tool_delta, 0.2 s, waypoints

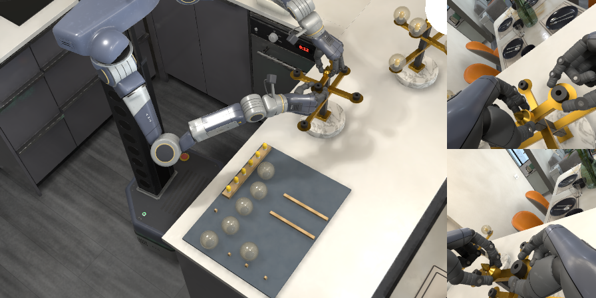R 199 1360 1232, 54 25 80, 83 0 -56, 17, tips 15 25 124, 15 69 126, 6 43 74, -10 41 66, -22 40 59. L 235 1353 1297, -1 100 0, -84 0 55, 17, tips 20 -31 123, 23 -63 126, 5 -64 124, -10 -40 63, -21 -39 57. Base. Camera 1614, -6 80 59, 100 8 0

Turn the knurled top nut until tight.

R500501500500500500501t500500500i500500500m500500500r500500500l500500500 L500500500500501524485t496472488i498519493m501513494r500500498l500500498 B500500500
